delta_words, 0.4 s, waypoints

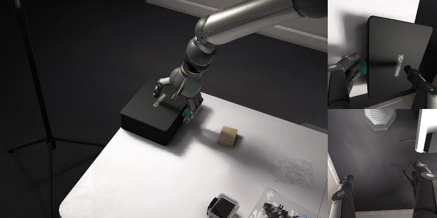R 200 486 1409, 0 100 0, -44 0 -90, 126, tips 0 -75 145, 23 74 147, 0 74 147, -23 74 147. L 53 861 915, -27 95 14, -85 -30 44, 99, tips 0 59 145, 23 -58 147, 0 -58 146, -23 -58 147. Camera 943, 2 69 72, 100 -3 0

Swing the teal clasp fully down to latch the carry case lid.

R right 0 tipaway 0 L left 2 down 13 away 1 tipaway 0 open 1t500500500i500500500m500500500r500500500
